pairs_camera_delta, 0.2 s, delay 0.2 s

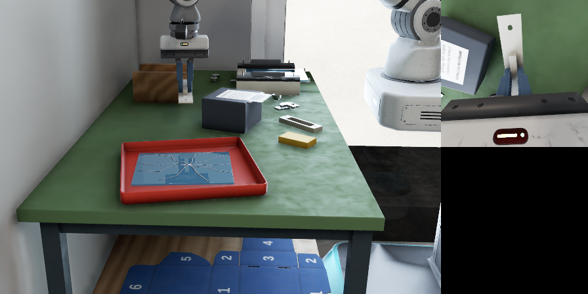R -85 -145 1303, 0 94 35, -100 2 -7, 10. Base. Camera 402, 0 -94 -34

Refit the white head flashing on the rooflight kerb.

position x=+25 y=-55 z=+41 rotation rx=+0.1 ry=+1.0 rz=-0.2 grip=-3 | base forward=+0 left=+0 turn_left=+0.0
